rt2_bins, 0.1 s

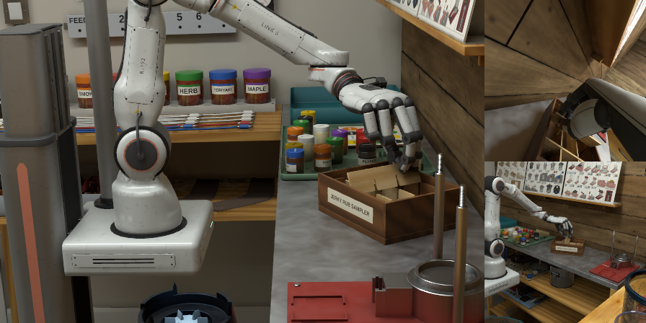R 602 -140 97, 22 -40 -89, 47 -75 46, 0, tips 21 58 176, 33 77 178, 10 76 177, -15 61 79, -31 59 72. Base. Camera 410 -1591 509, -8 96 -26, 100 7 -4

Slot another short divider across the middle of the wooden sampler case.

0 129 127 128 135 131 125 254 128 128 128 128 128 128 128 128 128 128 128 128 128 128 128 128 128 128
